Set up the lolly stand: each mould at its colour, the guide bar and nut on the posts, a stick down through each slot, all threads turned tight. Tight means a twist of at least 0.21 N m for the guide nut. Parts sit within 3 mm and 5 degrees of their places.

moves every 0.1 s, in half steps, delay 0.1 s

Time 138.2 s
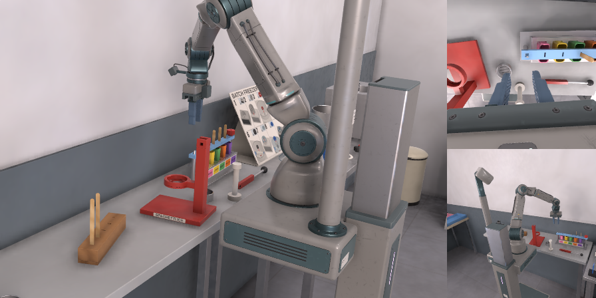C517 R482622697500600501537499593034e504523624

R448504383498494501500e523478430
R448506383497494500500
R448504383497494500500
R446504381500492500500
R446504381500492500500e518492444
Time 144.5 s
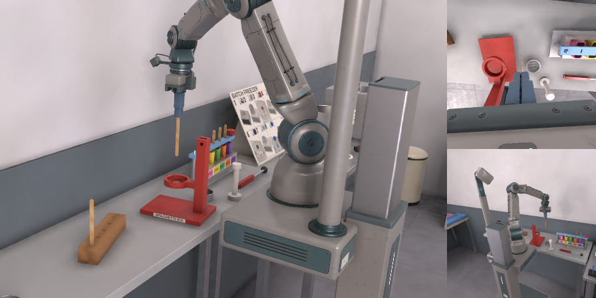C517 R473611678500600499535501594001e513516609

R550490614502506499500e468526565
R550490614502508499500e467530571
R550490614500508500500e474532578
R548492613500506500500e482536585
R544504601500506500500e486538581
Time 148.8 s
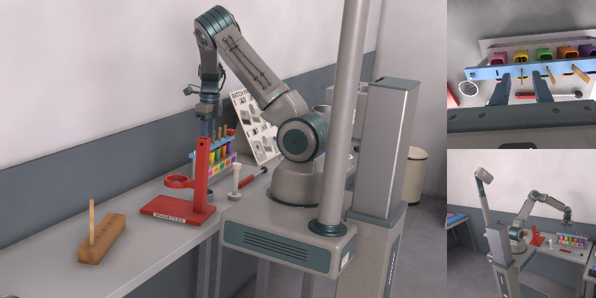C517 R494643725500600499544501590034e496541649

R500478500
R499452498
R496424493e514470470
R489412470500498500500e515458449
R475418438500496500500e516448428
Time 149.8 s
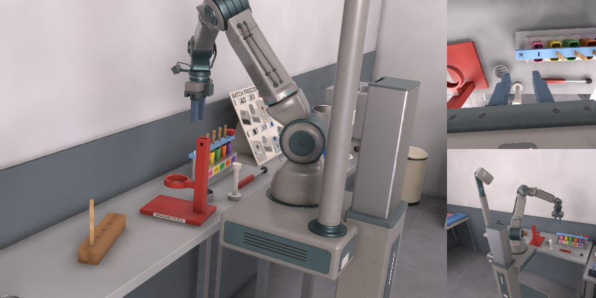C517 R483621698500600500539500592034e505522620

R449506381499492498500
R449504381499492498500
R451504383498494501500
R452504382498494501500e526486440
R452504382500494500500e520492439
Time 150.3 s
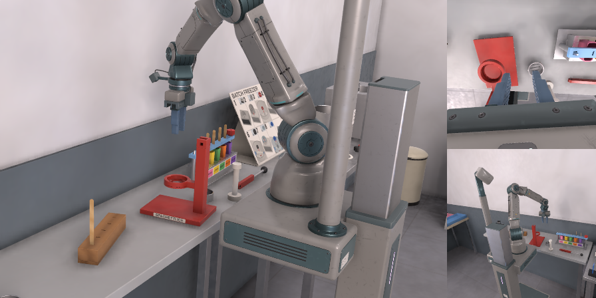C517 R470623666500600500533500594034e511517602

R449504381500494500500e518496444
R451504383498492501500e518498449
R451504383498492501500
R449504381500494500500
R449504381500494500500
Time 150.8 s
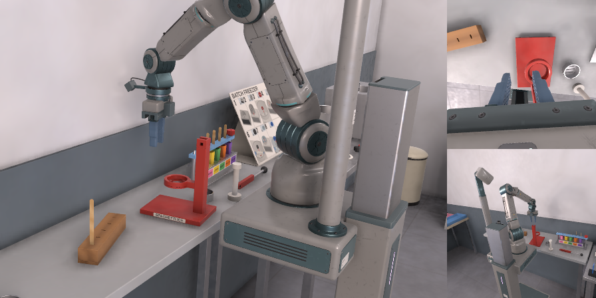C517 R457624635500600500527500596034e515517588

R449504381498492501500e501512450
R452504382498492501500e497516448
R452504382500494500500e494520448
R451504383500494500500e492524449
R451504383498494501500e489528449
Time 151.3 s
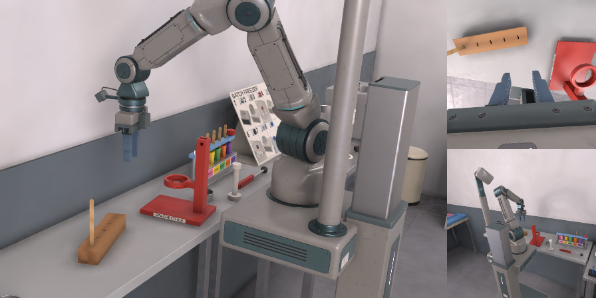C517 R446625606500600500522500598034e515520577

R452506382498492501500e487530449
R452506382498492501500e485532450
R458516398500494500500
R468536423500496500500
R479544452
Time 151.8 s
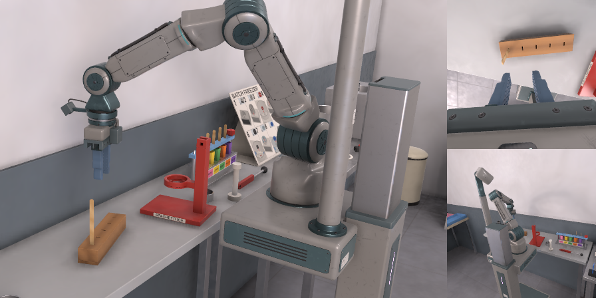C517 R434627576500600500516500599034e511529564

R491538479
R496524495
hold
hold
hold
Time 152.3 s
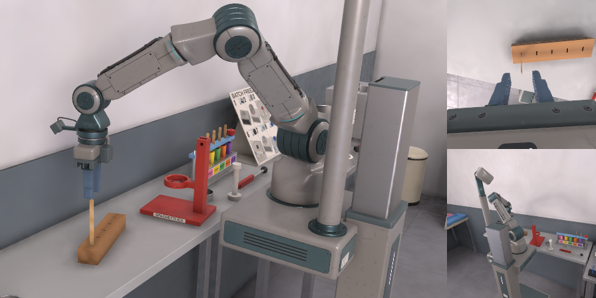C517 R431635569500600500515500599034e507534560

hold
hold
R500508500500500500482
R500520500
R500534500
R500540500
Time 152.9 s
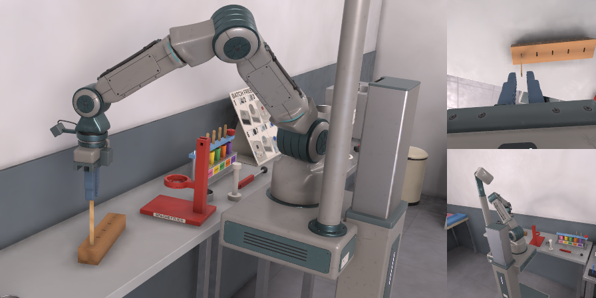C517 R431638570500600500515500599016e506534560

R500534500
R501522502
R501510502
hold
hold
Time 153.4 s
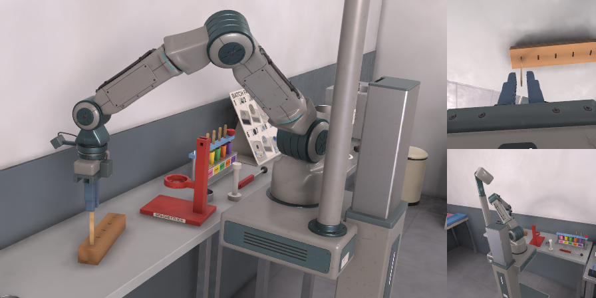C517 R431644570500600500515500599016e504537559

R500500500500500500484
hold
hold
hold
R500498500
R500486500e507496496
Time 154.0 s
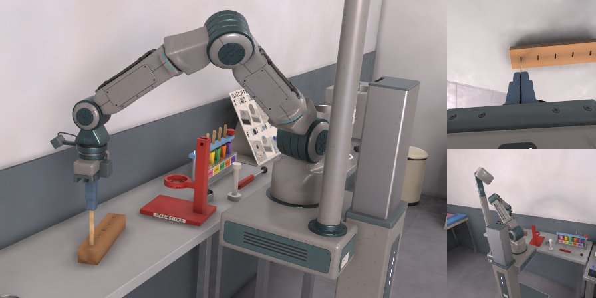C517 R431644570500600500515500599001e504537559

R500470500e513490500
R503442500e522476508
R505420506e531466516
R511406530
R522408555500502500500
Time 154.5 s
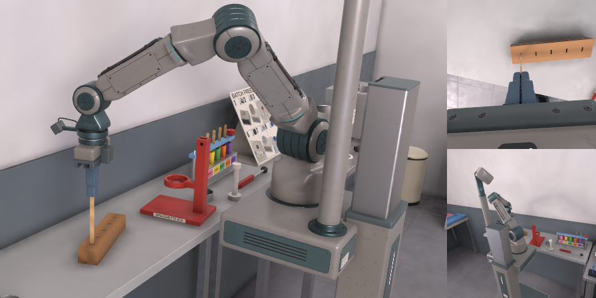C517 R432631571500600500515500599001e510530562

R533432584500506500500
R542462605500508500500e529460548
R547482614500508500500e521466548
R547488614499506498500e518470550
R547490614499506498500e515474550
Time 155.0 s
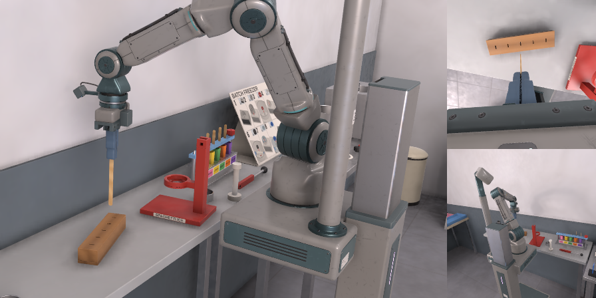C517 R440618592500600500520500598001e517521573

R547490617502508499500e514478548
R548488616502508499500e512480547
R548488616500506500500e510484546
R547488617500506500500
R548490616502508499500
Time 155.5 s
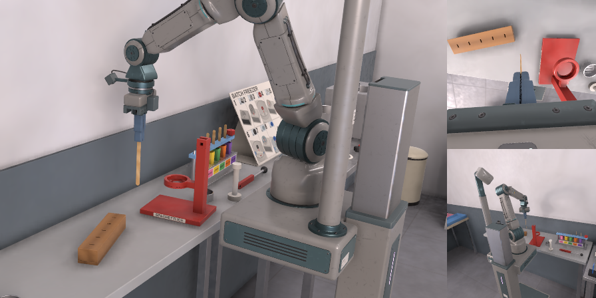C517 R452615623500600499526501597001e520515586

R547490614502508499500
R547488614500506500500e489498540
R547488614500506500500
R547490614502508499500
R545490615502508499500
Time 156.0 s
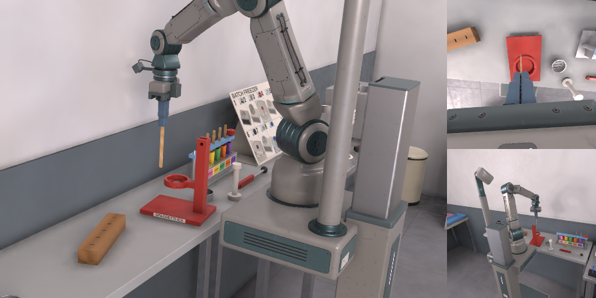C517 R464612653500600499532501595001e519514598

R547488617502506499500e468512547
R548488616500506500500e467516551
R547490614500508500500e466520556
R547490614500508500500e468522562
R547488614502506499500e471524568
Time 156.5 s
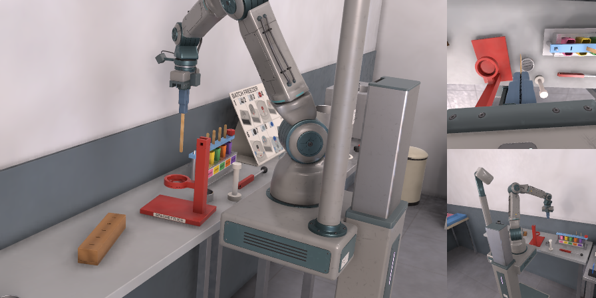C517 R476609684500600499538501592001e511517611

R547490614502506499500e473528574
R545498608500506500500e474532576
R534524583500506500500
R522544552
R509544524
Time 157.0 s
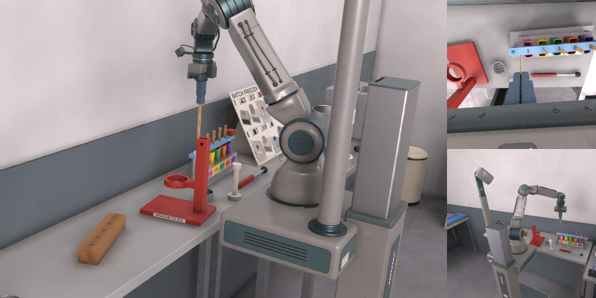C517 R488609712500600498543501590001e504525630

R504532507
R500516500
R499506498
hold
hold
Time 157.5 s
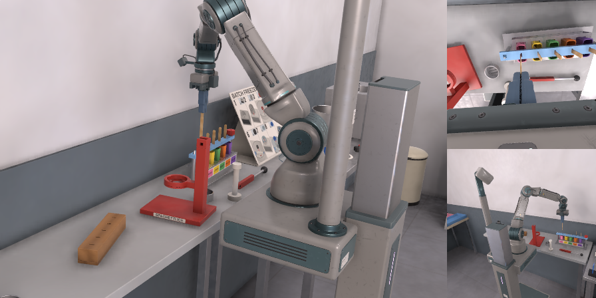C517 R489616715500600499544501590001e502528634

R500500500
R500504500504500499500
R500506500
R499508498
R500508500
R500510500
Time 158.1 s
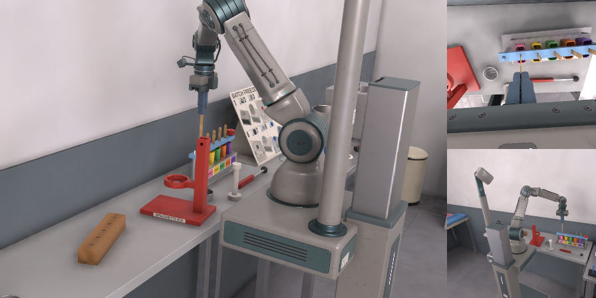C517 R488618715501600501544499590001e501528633

R500508500
R500506500
R500504500
hold
hold
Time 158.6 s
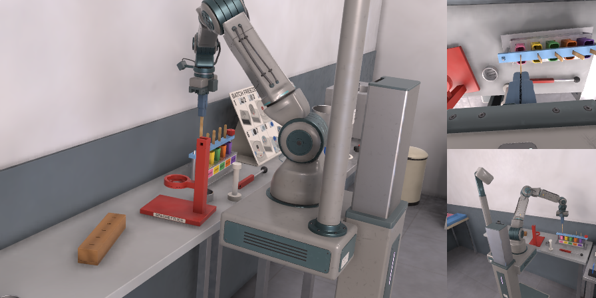C517 R489620715501600501544499590001e501528634

hold
R500512500
R500526500
R500546500
R500560500e477524513
R502568499
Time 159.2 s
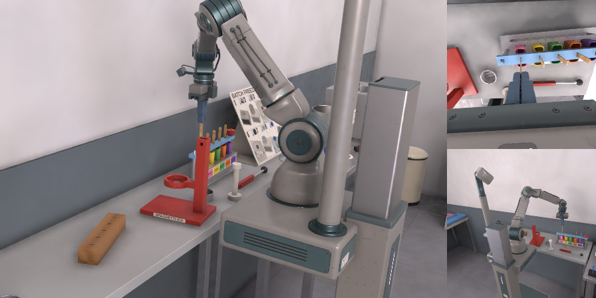C517 R489626715501600501544499590001e500530635

R500568500
R501556502
R500542500
R500528500
R500518500
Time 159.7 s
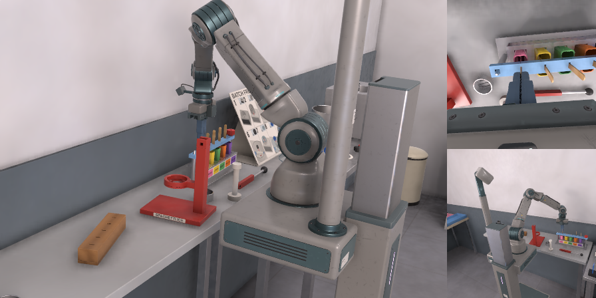C517 R489641715501600501544499590001e495536640

R500510500
hold
hold
R500500500
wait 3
R500500500500500500539
hold
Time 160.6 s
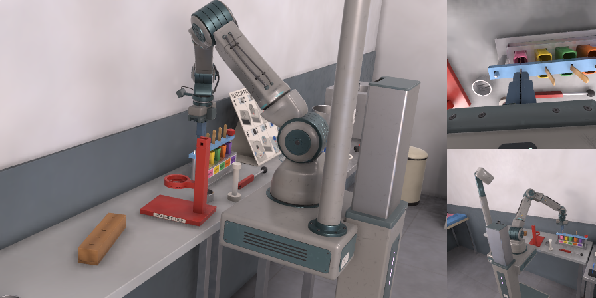C517 R489643715501600501544499590005e495537640

hold
hold
R500496500
R500488500
R502470499
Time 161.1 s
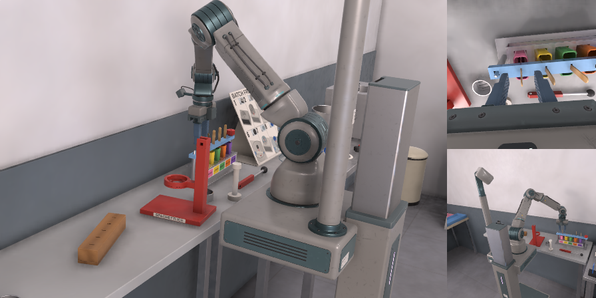C517 R489642715501600501544499590040e495536640

R502448499
R506428495
R521420488
R535426479e533458465
R545442476
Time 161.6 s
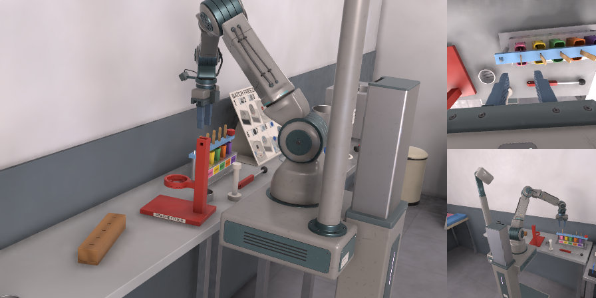C517 R493624712500600501544499590040e502527633

R541460477
R530476483
R518488490
R507496496
hold
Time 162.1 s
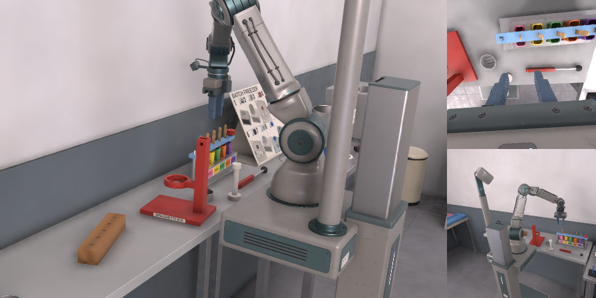C517 R500618709501600501544499590040e508522629

hold
hold
R500500500
hold
hold
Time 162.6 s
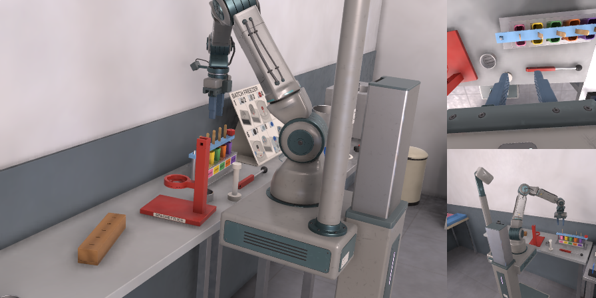C517 R500618709501600501544499590040e508522629

hold
hold
hold
hold
hold
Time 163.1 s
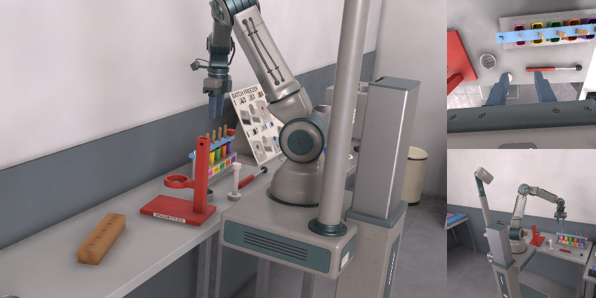C517 R500618709501600501544499590040e508522629

done
